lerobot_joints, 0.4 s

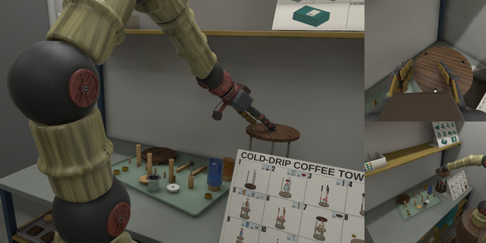R joints 18 -12 44 94 -75 27 100, 612 -322 1126, 48 -63 -61, -82 -57 -6, 75. Torso joints 182. Base. Camera -361 -225 1397, 94 17 -28, 19 -98 2
{"j1.pos": 18.5, "j2.pos": -12.1, "j3.pos": 43.7, "j4.pos": 93.6, "j5.pos": -75.2, "j6.pos": 27.1, "j7.pos": 100.1, "grip.pos": 57, "t1.pos": 182.3, "forward.pos": 0.0, "left.pos": 0.0, "turn_left.pos": 0.0}

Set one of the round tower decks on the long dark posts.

{"j1.pos": 18.4, "j2.pos": -12.1, "j3.pos": 44.6, "j4.pos": 93.2, "j5.pos": -76.2, "j6.pos": 27.1, "j7.pos": 101.2, "grip.pos": 50, "t1.pos": 182.3, "forward.pos": 0.1, "left.pos": -0.1, "turn_left.pos": 0.0}
